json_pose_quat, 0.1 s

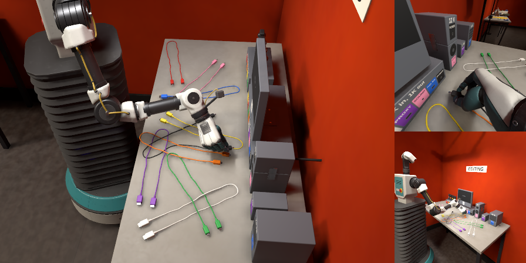R 459 -542 50, 54 -13 -83, -22 -97 0, 3, tips 16 33 125, 16 59 126, 6 44 65, -10 41 58, -21 40 52. Base. Camera 114 -1363 1089, 19 65 -73, 96 -27 0
{"arm": {"position": [0.459, -0.542, 0.050], "rotation": [0.034, 0.951, -0.108, 0.289], "gripper": 0.003, "thumb": [0.016, 0.033, 0.125], "index": [0.016, 0.059, 0.126], "middle": [0.006, 0.044, 0.065], "ring": [-0.010, 0.041, 0.058], "little": [-0.021, 0.040, 0.052]}, "base": [0.000, 0.000, 0.000]}

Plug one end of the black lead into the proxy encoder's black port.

{"arm": {"position": [0.465, -0.576, 0.041], "rotation": [0.047, 0.944, -0.154, 0.287], "gripper": 0.000, "thumb": [0.017, 0.043, 0.122], "index": [0.017, 0.049, 0.123], "middle": [0.006, 0.045, 0.063], "ring": [-0.010, 0.041, 0.056], "little": [-0.021, 0.041, 0.052]}}
